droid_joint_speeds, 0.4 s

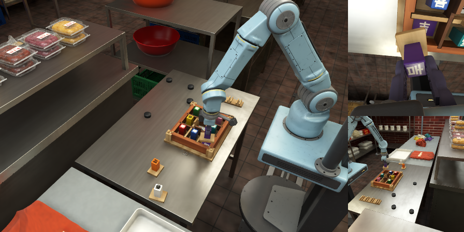R joints -34 33 4 122 -13 30 16, 396 258 148, 0 -1 -100, 32 -95 1, 25. Torso joints 502. Camera 142 1046 938, 35 -67 -66, -88 -48 3

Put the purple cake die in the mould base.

[0.31, -0.01, 0.28, 0.08, -0.36, -0.05, -0.85, 0.79, 0.000]
